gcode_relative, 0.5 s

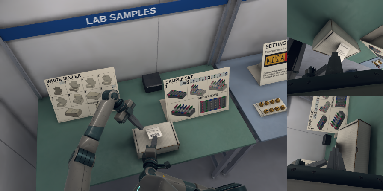R 518 -136 150, 84 -36 -40, -42 1 -91, 0. L 599 -76 157, -41 -49 -77, 76 -64 0, 0. Base. Camera 13 33 1292, 57 -13 -81, -24 -97 -2

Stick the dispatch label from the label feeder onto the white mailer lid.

T1 G91 G1 X-9.1 Y0.0 Z-23.3 A0.0 B0.0 C0.0 S0.0
T2 G91 G1 X1.3 Y-57.4 Z-30.0 A-0.1 B0.2 C-0.6 S0.0
